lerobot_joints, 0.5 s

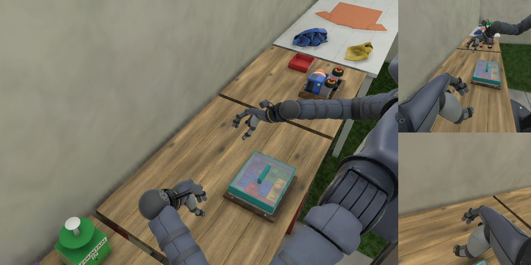R joints 35 39 -54 117 13 -71 103, 548 -99 202, 27 51 -82, 88 -47 0, 60, tips 15 9 125, 24 84 126, 6 84 125, -10 40 66, -21 39 59. L joints 9 60 -1 104 106 -85 -18, 402 301 264, -39 -37 -84, -69 73 0, 34, tips 15 -22 124, 24 -71 125, 6 -71 125, -10 -41 65, -21 -39 60. Torso joints 791. Base. Camera 50 727 1054, 48 -56 -67, -75 -67 2
{"right_j1.pos": 34.7, "right_j2.pos": 38.5, "right_j3.pos": -54.2, "right_j4.pos": 116.9, "right_j5.pos": 12.8, "right_j6.pos": -71.0, "right_j7.pos": 102.8, "right_grip.pos": 63, "right_thumb_x.pos": 15.1, "right_thumb_y.pos": 9.1, "right_thumb_z.pos": 124.5, "right_index_x.pos": 24.2, "right_index_y.pos": 84.4, "right_index_z.pos": 125.7, "right_middle_x.pos": 6.5, "right_middle_y.pos": 83.9, "right_middle_z.pos": 125.3, "right_ring_x.pos": -10.1, "right_ring_y.pos": 40.2, "right_ring_z.pos": 65.8, "right_little_x.pos": -21.2, "right_little_y.pos": 39.5, "right_little_z.pos": 59.1, "left_j1.pos": 9.1, "left_j2.pos": 59.5, "left_j3.pos": -1.1, "left_j4.pos": 104.1, "left_j5.pos": 105.9, "left_j6.pos": -85.2, "left_j7.pos": -18.4, "left_grip.pos": 35, "left_thumb_x.pos": 15.1, "left_thumb_y.pos": -22.3, "left_thumb_z.pos": 124.0, "left_index_x.pos": 23.9, "left_index_y.pos": -70.8, "left_index_z.pos": 125.5, "left_middle_x.pos": 6.3, "left_middle_y.pos": -71.4, "left_middle_z.pos": 125.3, "left_ring_x.pos": -9.8, "left_ring_y.pos": -40.7, "left_ring_z.pos": 65.4, "left_little_x.pos": -21.5, "left_little_y.pos": -39.2, "left_little_z.pos": 59.8, "t1.pos": 791.4, "forward.pos": 0.0, "left.pos": 0.0, "turn_left.pos": 0.0}

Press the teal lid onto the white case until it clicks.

{"right_j1.pos": 35.2, "right_j2.pos": 36.7, "right_j3.pos": -53.8, "right_j4.pos": 114.8, "right_j5.pos": 11.6, "right_j6.pos": -72.5, "right_j7.pos": 103.8, "right_grip.pos": 63, "right_thumb_x.pos": 15.0, "right_thumb_y.pos": 9.9, "right_thumb_z.pos": 124.5, "right_index_x.pos": 24.2, "right_index_y.pos": 83.8, "right_index_z.pos": 125.7, "right_middle_x.pos": 6.5, "right_middle_y.pos": 83.4, "right_middle_z.pos": 125.3, "right_ring_x.pos": -10.2, "right_ring_y.pos": 40.6, "right_ring_z.pos": 65.5, "right_little_x.pos": -21.0, "right_little_y.pos": 39.5, "right_little_z.pos": 59.0, "left_j1.pos": 9.1, "left_j2.pos": 59.5, "left_j3.pos": -1.1, "left_j4.pos": 104.1, "left_j5.pos": 106.0, "left_j6.pos": -85.2, "left_j7.pos": -18.4, "left_grip.pos": 35, "left_thumb_x.pos": 15.2, "left_thumb_y.pos": -21.8, "left_thumb_z.pos": 124.0, "left_index_x.pos": 23.9, "left_index_y.pos": -71.5, "left_index_z.pos": 125.5, "left_middle_x.pos": 6.3, "left_middle_y.pos": -71.4, "left_middle_z.pos": 125.3, "left_ring_x.pos": -9.8, "left_ring_y.pos": -40.7, "left_ring_z.pos": 64.8, "left_little_x.pos": -21.3, "left_little_y.pos": -39.2, "left_little_z.pos": 59.8, "t1.pos": 791.4, "forward.pos": 0.0, "left.pos": 0.0, "turn_left.pos": 0.0}
